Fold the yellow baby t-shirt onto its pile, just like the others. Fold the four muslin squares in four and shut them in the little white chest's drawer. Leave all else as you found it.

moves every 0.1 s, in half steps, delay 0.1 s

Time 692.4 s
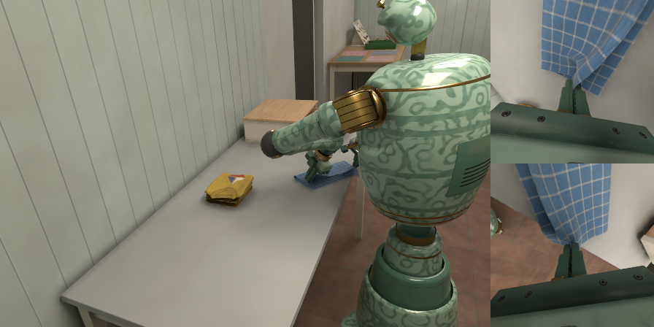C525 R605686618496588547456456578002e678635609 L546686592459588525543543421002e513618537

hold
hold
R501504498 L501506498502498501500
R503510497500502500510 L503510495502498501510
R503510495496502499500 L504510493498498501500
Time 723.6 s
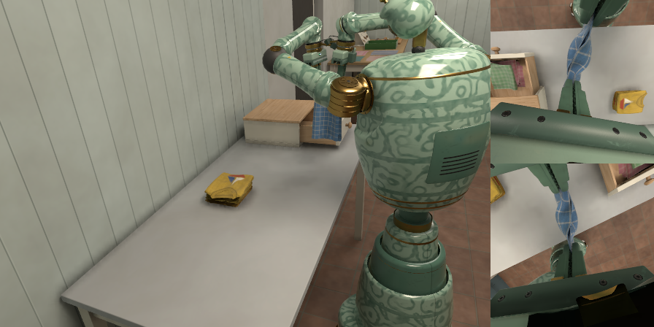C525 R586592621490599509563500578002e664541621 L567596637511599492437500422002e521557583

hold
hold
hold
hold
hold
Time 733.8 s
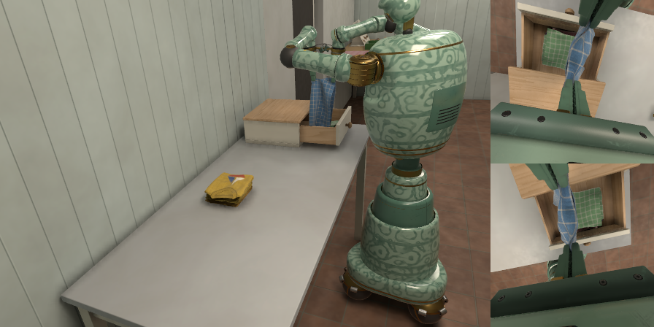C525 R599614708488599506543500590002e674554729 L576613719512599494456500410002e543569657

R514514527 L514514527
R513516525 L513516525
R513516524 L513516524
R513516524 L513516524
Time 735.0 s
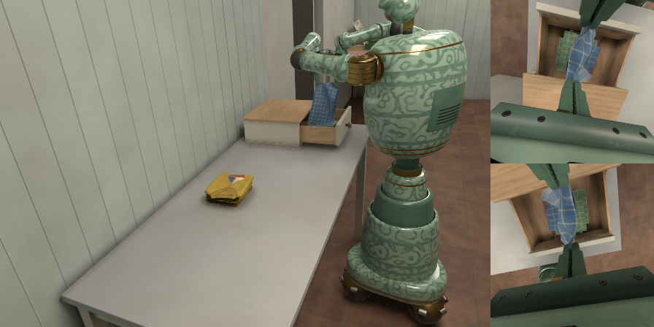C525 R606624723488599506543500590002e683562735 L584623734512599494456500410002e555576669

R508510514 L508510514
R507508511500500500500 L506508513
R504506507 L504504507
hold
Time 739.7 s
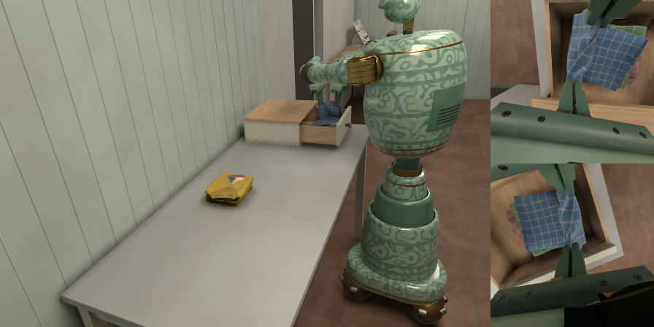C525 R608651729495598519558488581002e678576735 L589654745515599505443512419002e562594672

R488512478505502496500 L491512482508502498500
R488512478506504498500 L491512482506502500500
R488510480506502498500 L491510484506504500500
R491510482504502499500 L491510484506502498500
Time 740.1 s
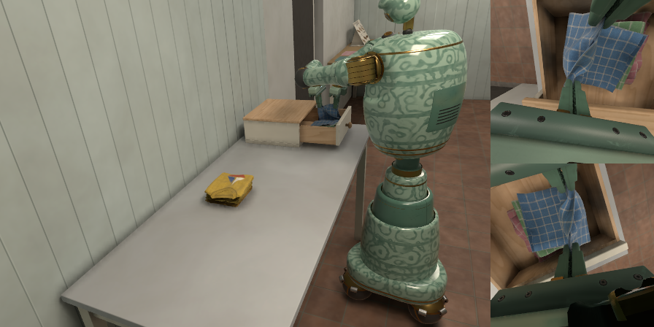C525 R605654725497597523559483579002e672576732 L587657742515598509442517421002e556597667

R491512482504502499500 L489512484506502498500
R489512484506502498500 L492512486
R490510486506500498500 L493510489504502499500
R492510486504500501500 L495510489503500497500
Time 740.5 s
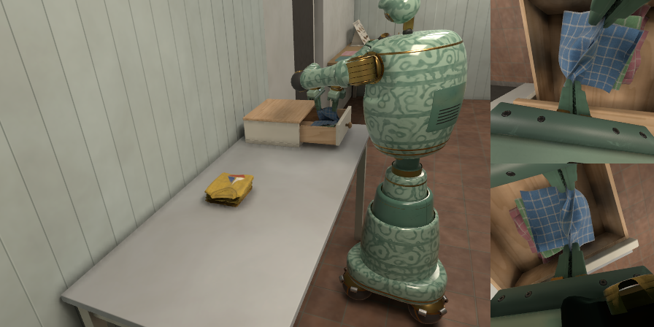C525 R603656722498596526560480577002e667577729 L585660739516598512441520422002e552599663

R494510487504500501500 L495510489503500497500
R494508487 L495508491504502499500
R496504493502500499500 L496504495
hold
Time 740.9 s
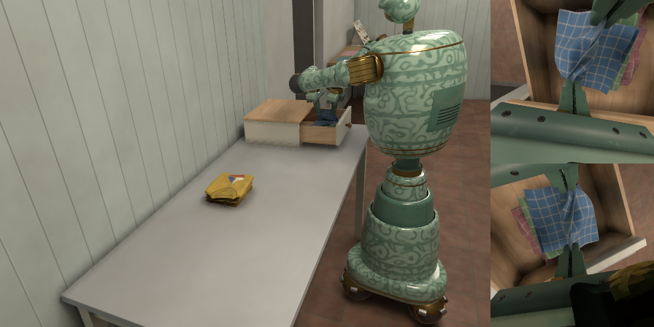C525 R601659719498596529560478577002e665578728 L583662737518597515440523423002e550600661

hold
hold
R496508486500502500500 L495508489
R491518475 L490518480
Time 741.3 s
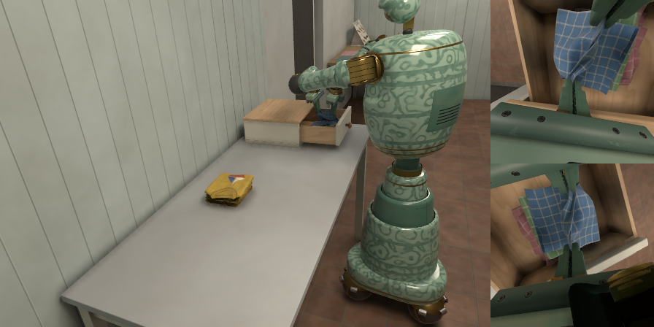C525 R601660718499596529561478576002e664579727 L583663735518597515440523423002e550601660

R488522470502502499500 L487524476500502500500
R489518474 L490520480
R493516481499502502500 L493516483498502501500
R494512487 L495512489497500503500
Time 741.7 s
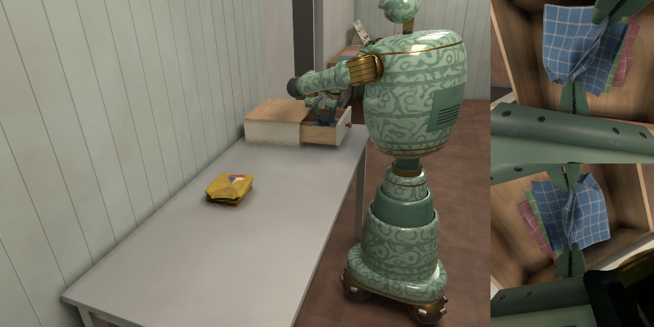C525 R599664714499596529561478576002e660582724 L581667732518597514439522424002e547603657

R498506492 L498506494
L499502498
R501498498498500501500
hold
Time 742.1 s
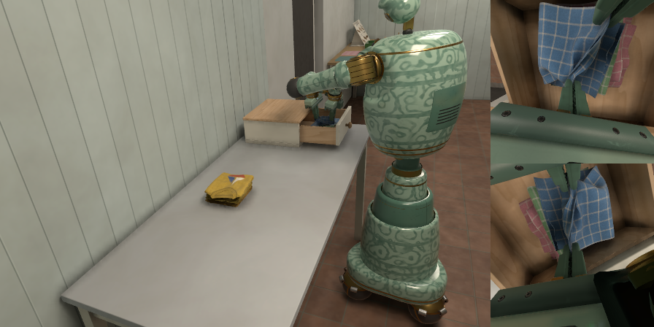C525 R598665713498596528562479576002e660582724 L580668731517598513439521423002e547603657

R500498500500500500500
hold
R501500498500500500510 L499500498500500500510
R501500498500498500509 L501500498502502499500
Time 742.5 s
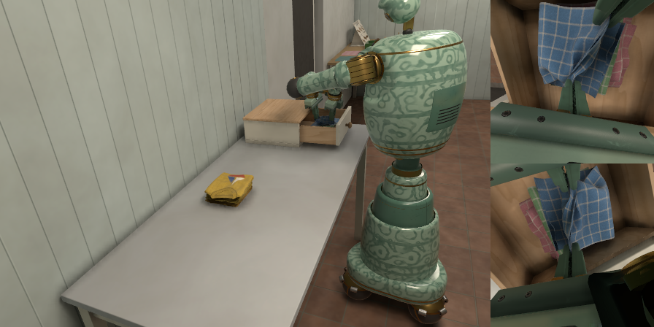C525 R598665713498596528562479576005e660582724 L580668731517598513439521423012e547603657

R500502500500498500515 L501502496500502500508
R497504497499500502500 L498504494497502503500
R498504492495500505500 L496504493495500505500
R494504487491500506500 L494504487491500506500
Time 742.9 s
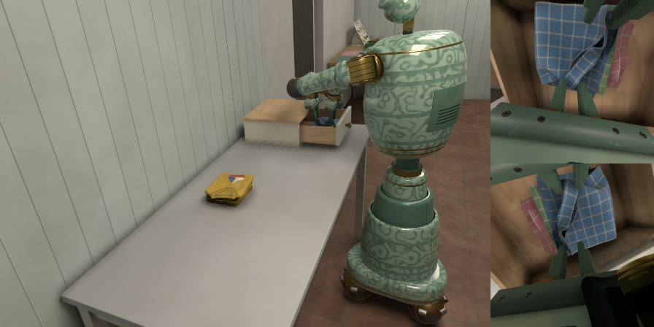C525 R598665712496596526562481577020e661583725 L580669730516598511438518424020e547603657

R491504482489500507500 L490504480490500509500
R487502476491498506500 L484502473491498506500
R486498473495496504500 L481500468495496504500
R487498468497496503500 L481498462
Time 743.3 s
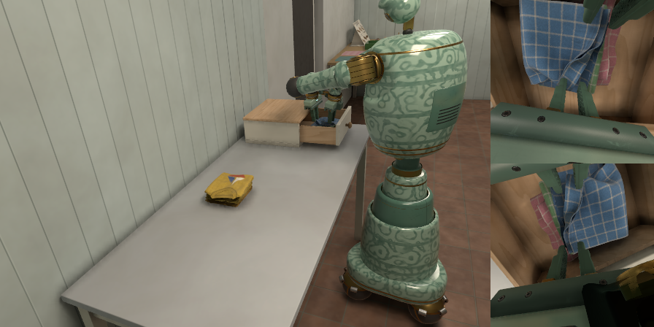C525 R595666708492598521561488578020e661585725 L577669725511599506438511422020e546602655

R489496468498496501500 L483496459498496501500
R492488469498494501500 L486488462498494501500
R493476475497494503500 L489478466497494503500
R499458482495494505500 L492460471493494506500e483464490
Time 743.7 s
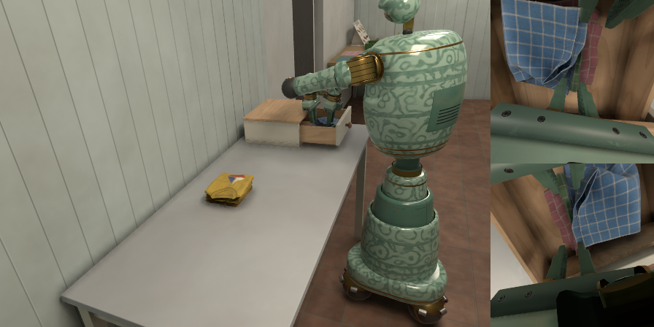C525 R593663701489598518558491581020e659584723 L573666716509599504442509419020e540600649

R505440488493492506503 L496442478491492506503
R514426498491490506500 L501426489489490507500
R522422504489490505500 L505420496489490505500
R531418508493490504500 L510416506493490504500
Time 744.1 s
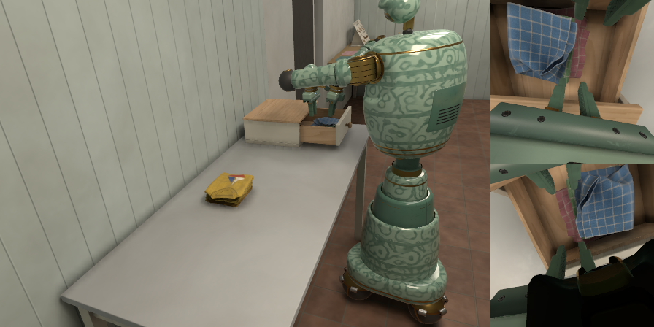C525 R596647701484598511552499585023e665576728 L573651715505600499447501415023e539590651

R535422507496492501500 L511422509496492501500
R525450501499494498500 L506450507
R510482499 L502480501498498501500
hold
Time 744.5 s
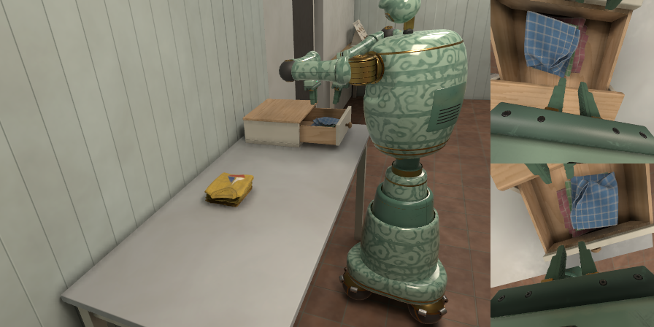C525 R600639701484598510549500587023e671569731 L575642716505600498450500413023e540583653

hold
R510500499501500504504 L507506511499498502497
R518498499502500506507 L514512521497498505494
R525498501502498506500 L518518528496496509500
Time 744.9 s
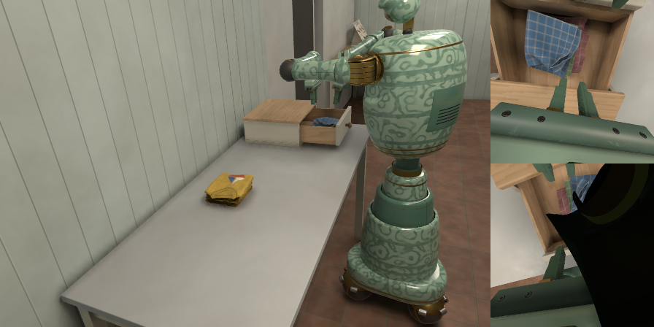C525 R603639701481598511549500587030e673569732 L576644719502600496451497413017e542583656

R527500501504498507504 L517522531496496509495
R527500501505498509500 L517526531497494511500
R529498500505496509505 L519528530497494511500
R528500503504496507500 L522530534495498512500
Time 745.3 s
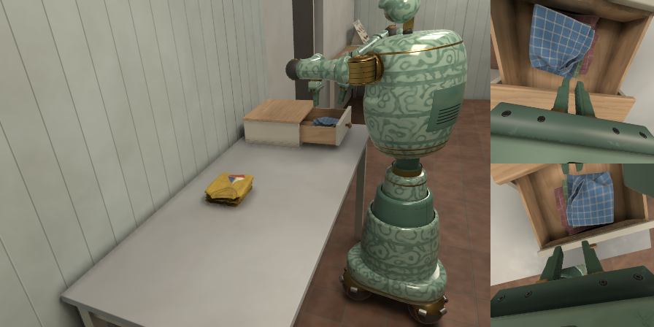C525 R608639702476596513547500588039e679569735 L579649725495600493455492411012e550585664

R526502503504498507503 L522534535495500512496
R524502504505498509500 L522538534495502512500
R521502502505496509505 L519538530495502512500
R524502504505496509500 L515540525495502512500
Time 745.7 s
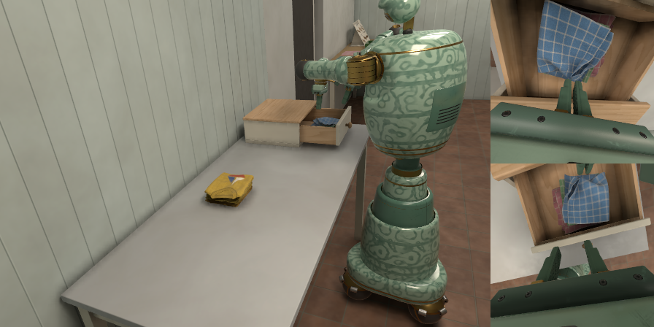C525 R613639702469594516545500589047e685569737 L584658732486598488455483412006e562589673

R526504503505498509505 L509544518495500512500
R526506503505498509500 L505544511
R524506504504500507504 L504542507501500502504
R522506504504500507500 L501538504502502499504
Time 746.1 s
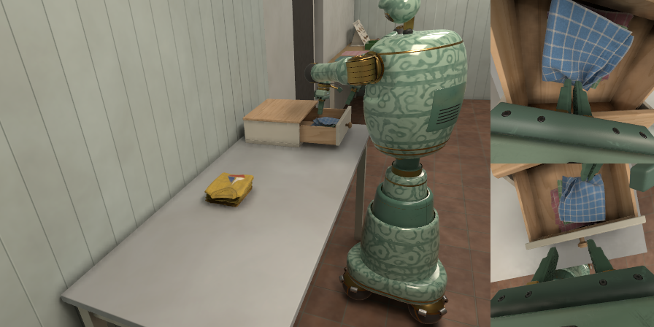C525 R618640703463591518544500590056e691571739 L585666734482597486456479413010e571595676

R518506504504500507500 L501532502502502501497
R511504501 L502520499
L502506499500500500500
hold
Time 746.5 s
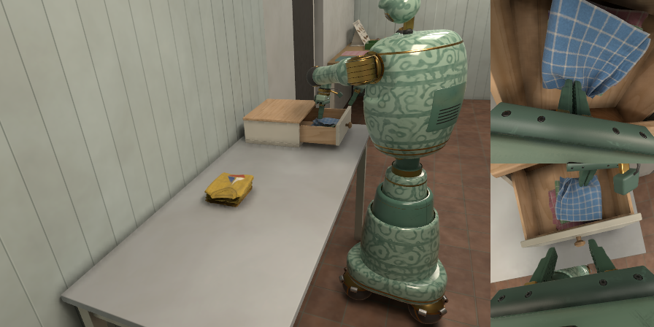C525 R620641704460590520544500590056e694573740 L585671735481597486455479413003e573598676

hold
hold
R502498499
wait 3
L496502493500498500500
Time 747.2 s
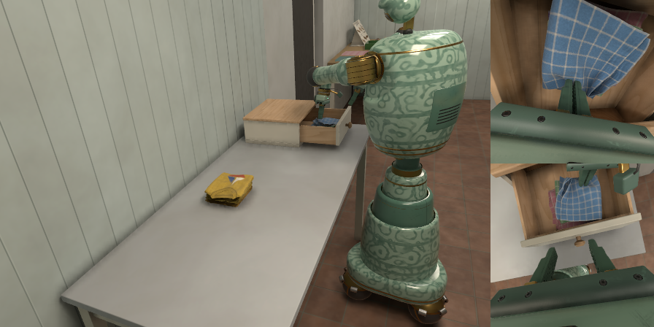C525 R620641704461590520544500590056e694573740 L586671735482597486455479413003e573598676

L490506486
L487508481
L486506479
L485504477
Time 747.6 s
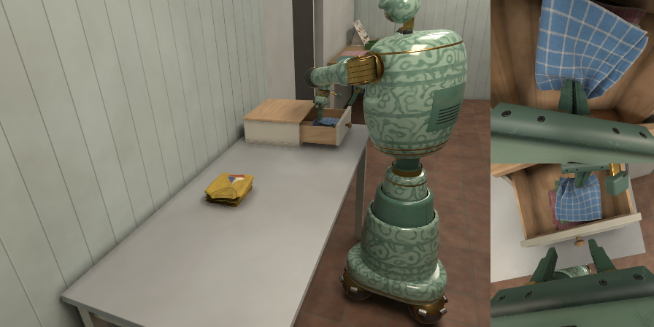C525 R620641704461590520544500590056e694573740 L583672731482597486456479413003e568598674

L485504477
L484504478504500499500e466492482
L483504476507500496500
L481502476509500495500
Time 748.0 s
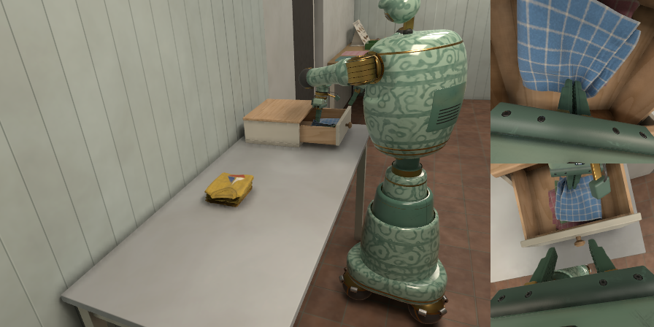C525 R620641704461590520544500590056e694573740 L579673726483598490456483412003e561597670

L481502476507500496500
L484502478507500496500
L485500477509500495500
L488498478509500495500
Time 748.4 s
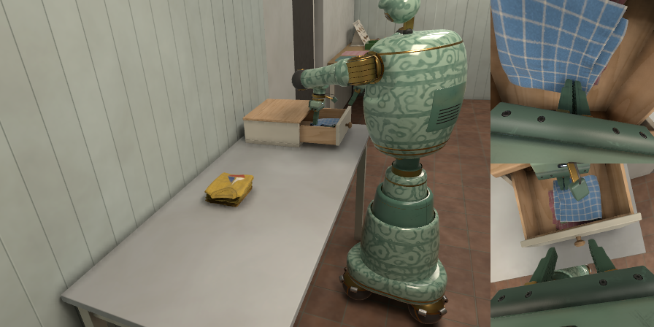C525 R620641704461590519544500590056e694573740 L575674722486599496455490411003e552597664

L488494478507500496500
L490486480507500496500
L495474481509500495500
L499450482509500495500
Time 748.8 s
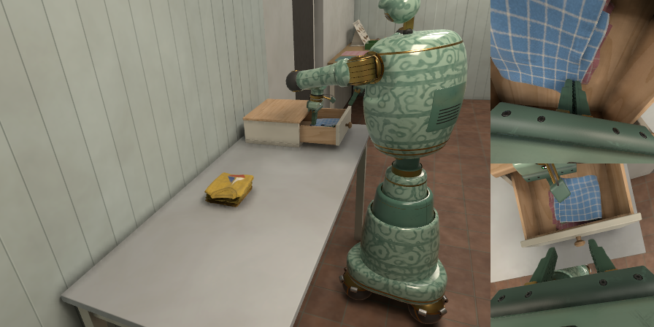C525 R620641704461590519544500590056e694573740 L574671718489599501455496411003e545596657

L502426485507500496507
L505408486
L504400484499500498510
L503398481493500489500
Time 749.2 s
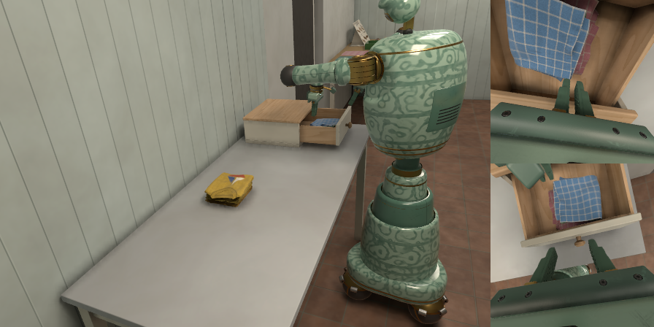C525 R620641704461590520544500590056e694573740 L574650715492600505455501411020e540586653

L499408480489500482500
L498442486492500486500
L499478496
L500496500498500499500
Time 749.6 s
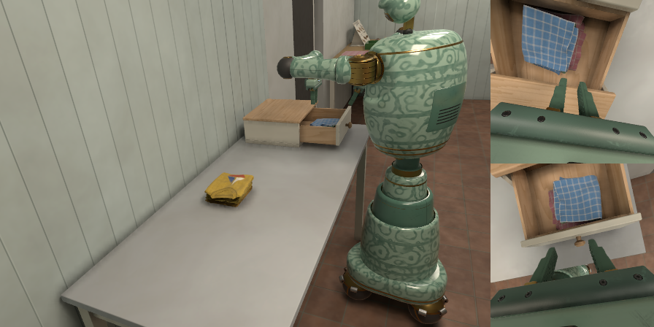C525 R620641704461590520544500590056e694573740 L574640713500600501455501411020e538579650

hold
hold
R507508496501500504500 L496492486500492500500
R514516496502500508500 L491482475500486500504
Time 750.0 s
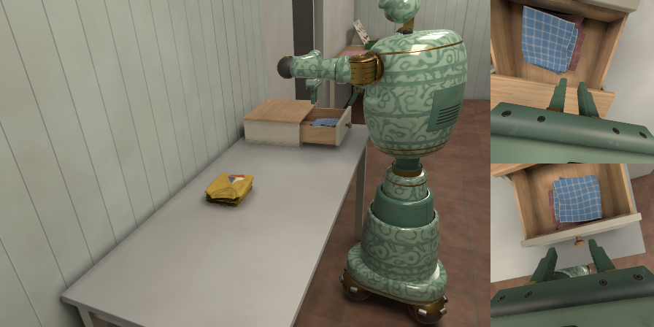C525 R621642704460589520544500590056e694574740 L574640712500600500457500410020e537578650

R517520495505500511500 L489476466500482500500
R519522495505500511500 L490474461500482500505
R519526495506500513500 L487474458498480501500
R518528497506500513503 L486472456498476501503
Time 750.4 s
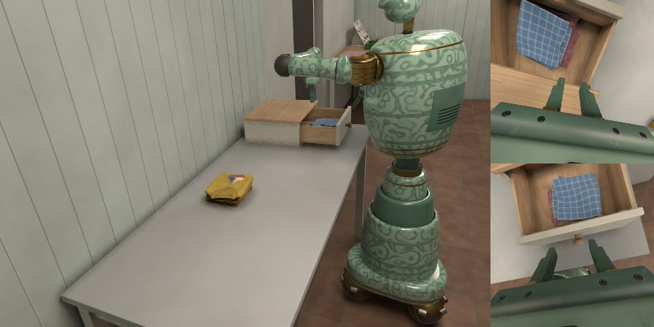C525 R625648703452584523544500590056e699581741 L571634703500600500472500404030e533574643

R514530498506500515500 L485472452500474500500
R508530500506500515500 L484472448500474500504
R504532501506500515500 L485472446499472498500
R501534504508500512500 L485474444498470494504
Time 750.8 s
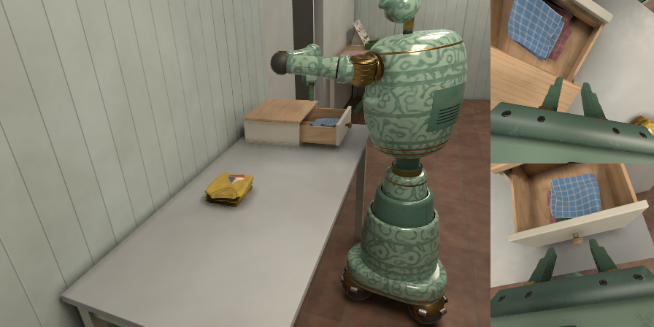C525 R627654703444579527544501590059e704591740 L568629694500600501488501401034e529569632

R499536504508500512500 L486474442498468494500
R497536505506500513500 L486474440498468494504
R497534505506500513500 L487476437500468494500
R497532505505500511500 L489478437500468492505
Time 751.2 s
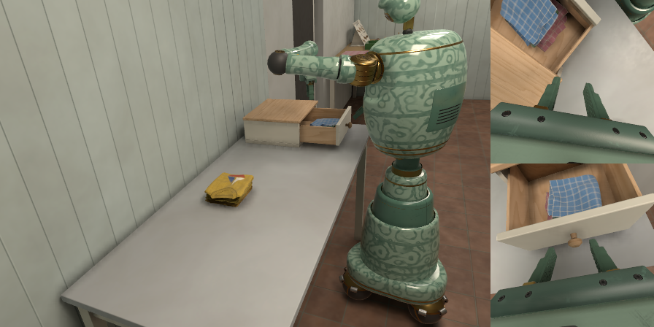C525 R626661704437572530544500590059e707601738 L565624681505600502512501401042e526567618

R495528504505500511500e506528492 L488480439500470492500
R495526504505500509500e502522493 L488480441500470494504
R493522504502500508500e500516494 L491482442500470494500
R491518505501500504500 L491484444500470494504
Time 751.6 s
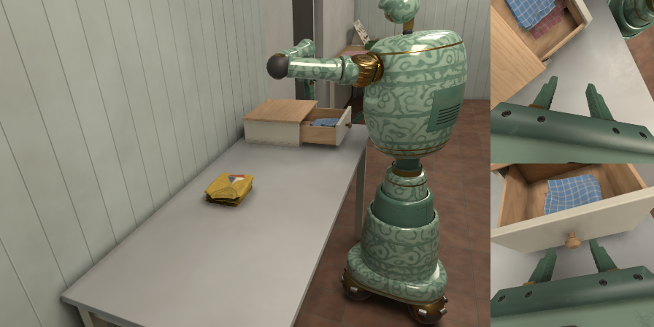C525 R625667705433567532544500590059e708606737 L562619669509599505534501406051e525568602

R486516504501498502500 L492486446500472494500
R483514507501498502500 L493488450501474496503
R484512509501500502500 L496490454503476495500
R484510509501500502500 L497490457503478495500
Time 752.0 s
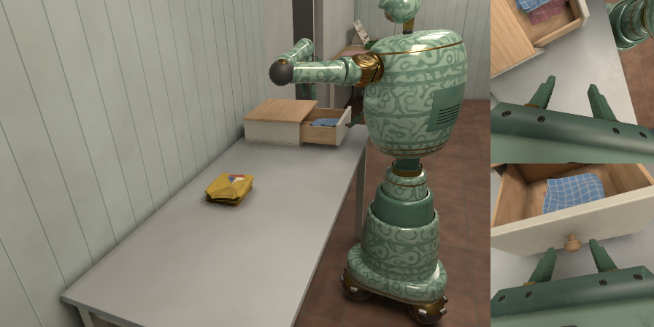C525 R622670707432565532543501590059e707607736 L560617658512599508552501414058e527572587

R483508507502500501500 L498492461501480496500
R485504504 L497494466499482498500
R493502504501500502500 L499496480499490498500
L498498494500496500503
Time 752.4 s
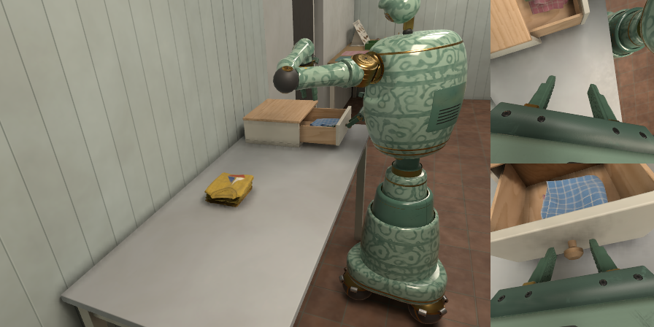C525 R619672708431564533543500590059e705608736 L560616651513599511562500421058e529575579

L500498500500500500500
R500500500
hold
hold
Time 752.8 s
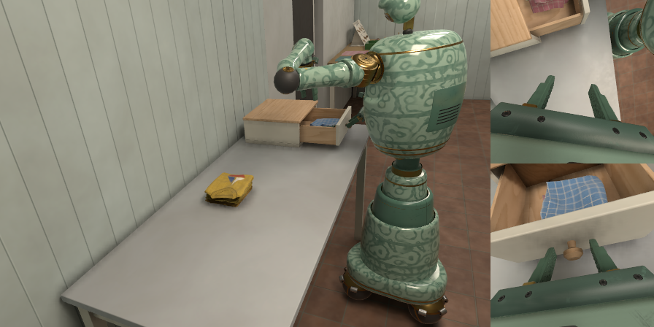C525 R619672708431564533543500590059e705608736 L560615651513599511562500421061e529575579

hold
R499500502500498500500
R495502504
R491502505
R491500505
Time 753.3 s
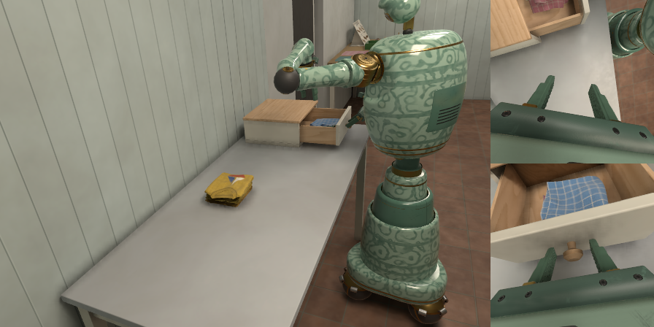C525 R618672709430564532542500591059e705608736 L560615652513599511562500421061e529575579

R491498505
R489498505
R483498507
R478498510e482490503
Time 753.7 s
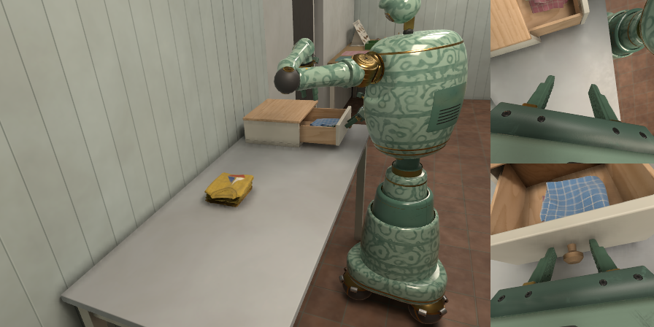C525 R617672709431565532543501590059e704608736 L560615651513599511562500421061e529575579

R475498513
R473498514
R469498515
R467498515502498501500
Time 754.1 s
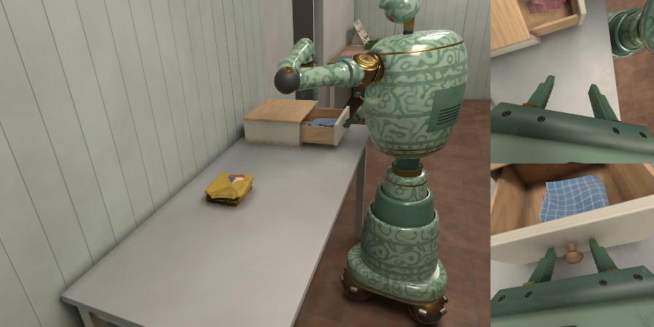C525 R613672711431565532543501590059e701606736 L560615651513599511562500421061e529576579

R463498516
R459498517
R456498520
R454498521e468488498
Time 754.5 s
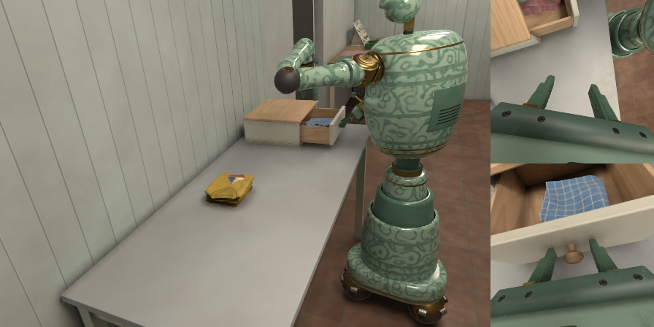C525 R608672713431565532543500590059e696605736 L560615651513599511562500421061e529576579

R454500521e466486497
R454500521
R454500521
R452498521
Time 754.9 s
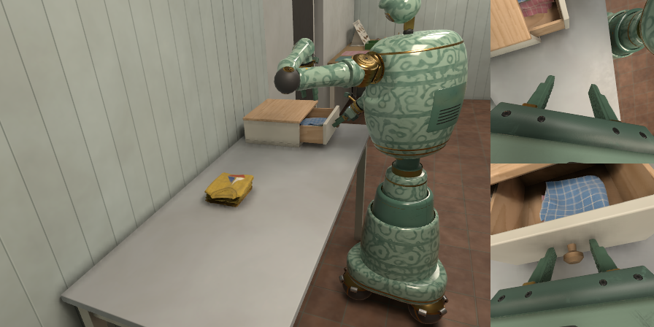C525 R601672717431565532543500590059e690603735 L560615651513599511562500421061e529575579

R452498521
R452498521
R453498519
R455500518
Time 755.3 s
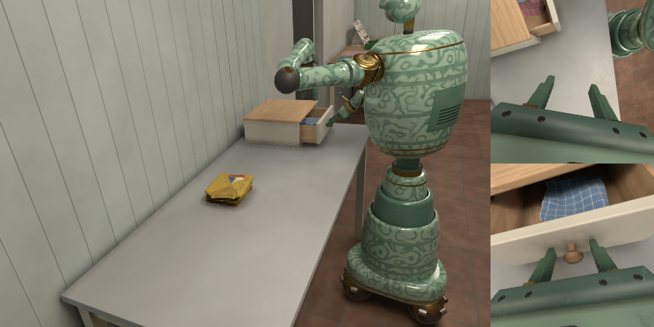C525 R592672721431565532543500590059e685602734 L560615651513599511562500421061e529575579

R457500518e469490492
R457500518
R459500517
R461498517
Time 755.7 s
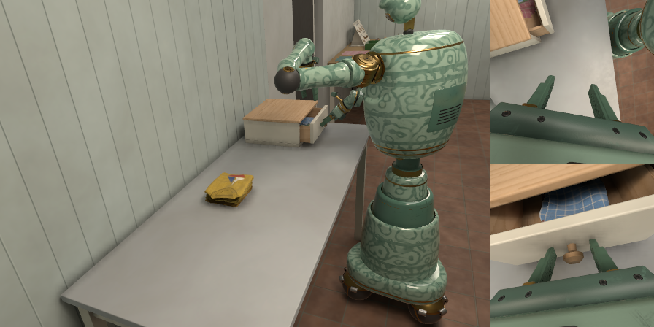C525 R585672724431565533543500590059e680601733 L560615651513599511562500421061e529576579

R463498516
R464498514
R468498513
R472498512
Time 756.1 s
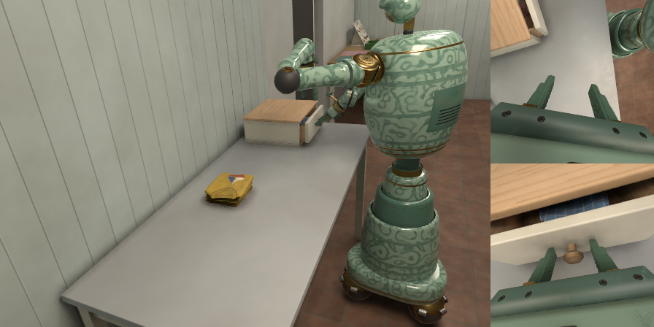C525 R581672726431565533543500590059e676600731 L560615651513599511562500421061e529576579

R473500509
R475500509
R479500508
R481500507
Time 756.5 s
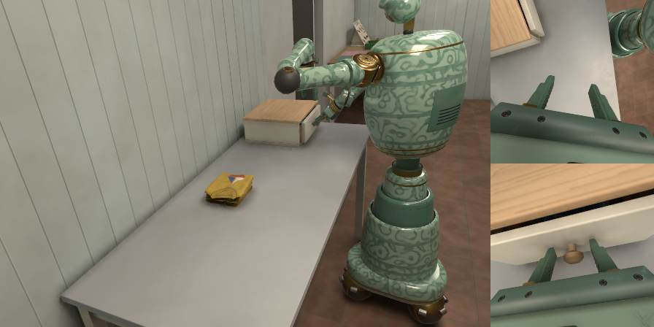C525 R577672728431565533543500590059e674600730 L560615651513599511562500421061e529576579

R483500507
R485500506
hold
hold
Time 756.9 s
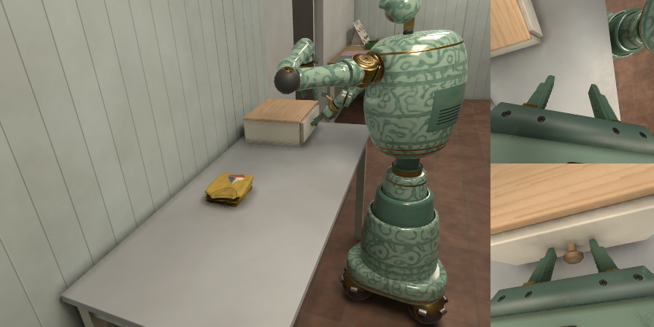C525 R576672728431565533543500590059e673600730 L560615651513599511562500421061e529576579

hold
R488500503
R486500504
R485500506
R483500507
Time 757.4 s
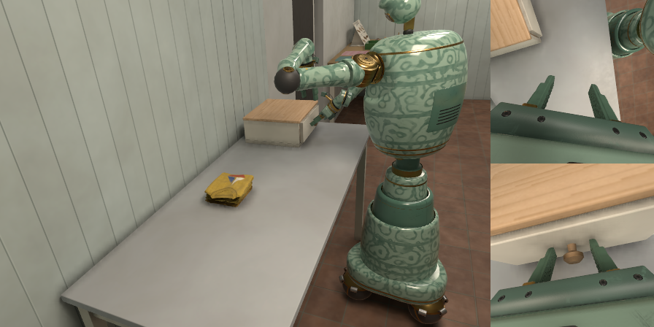C525 R575672728431565533543500590059e673600729 L560615651513599511562500421061e529576579

R483500507
R483500507
R485500506
R485500506
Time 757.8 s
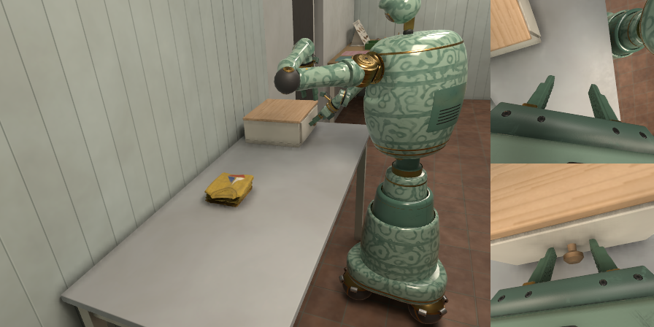C525 R574672729431565533543500590059e672600729 L560615651513599511562500421061e529576579

R483500507
R483500507
R485500506
R485500506
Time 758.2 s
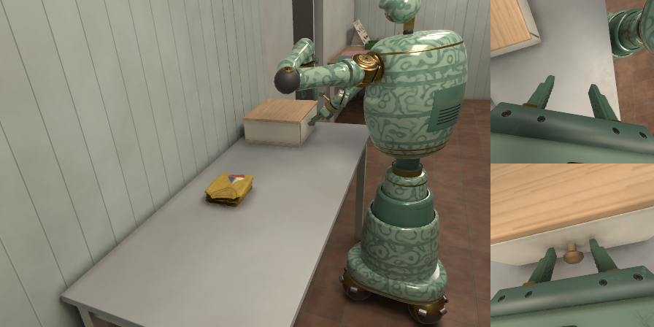C525 R573672730431565533543500590059e671600728 L560615651513599511562500421061e529576579

R483500507
R483500507
R483500507
R479500508e485494492
